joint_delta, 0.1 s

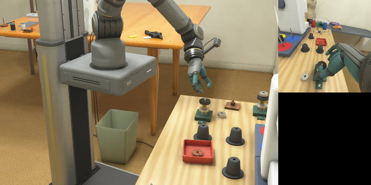R joints 45 36 56 125 81 -70 3, 487 -82 93, 56 -9 -82, -12 -99 3, 27, tips 13 12 91, 13 67 92, 5 37 62. Torso joints 488. Base. Camera 842 -1146 544, -45 80 -38, 87 49 0

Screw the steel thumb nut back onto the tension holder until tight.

R514507519459537524323497t500502500i500498500m500500500
